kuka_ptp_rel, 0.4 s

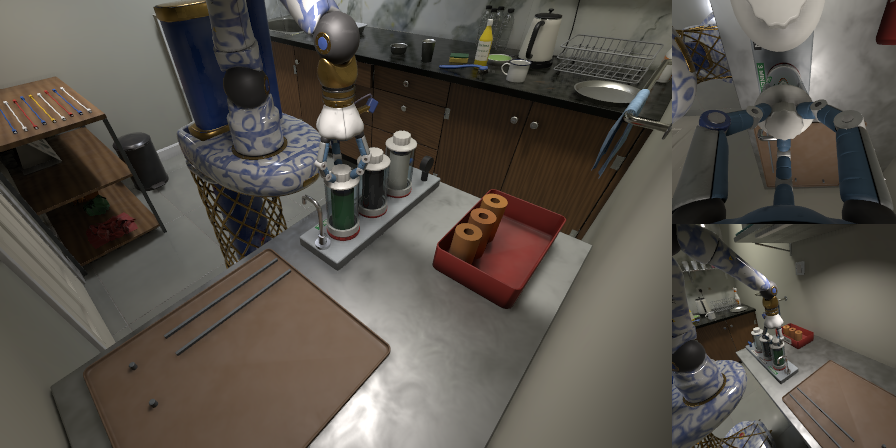R joints 51 10 50 122 -10 51 38, 410 -28 201, 0 0 -100, 84 -55 0, 34, tips 0 -24 145, 22 12 145, -22 13 145. Torso joints 579. Base. Camera 818 -453 582, -53 52 -67, 73 69 -4

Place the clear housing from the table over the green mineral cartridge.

PTP_REL {A1 -7.59, A2 -1.23, A3 -8.51, A4 0.05, A5 2.49, A6 -0.21, A7 44.05}
GRIP(18.9)
